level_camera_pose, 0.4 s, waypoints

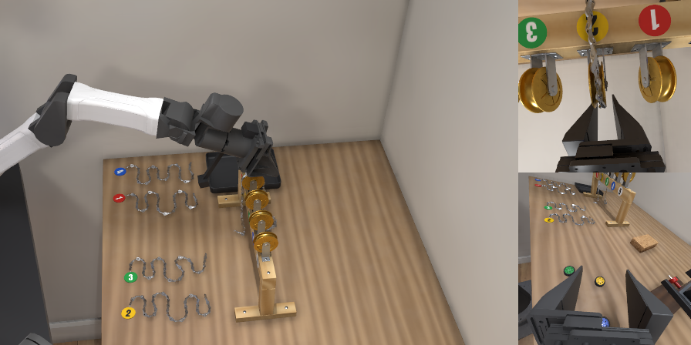R -122 1187 604, 39 43 82, 92 -18 -34, 75. L 72 1063 1130, 89 43 16, -18 0 98, 26. Camera 1269, 3 69 72, 100 -4 0
R469797401539543582592482466075 L518766532589543516482500598026

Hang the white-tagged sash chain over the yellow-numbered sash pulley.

L517764532589542516482500598040
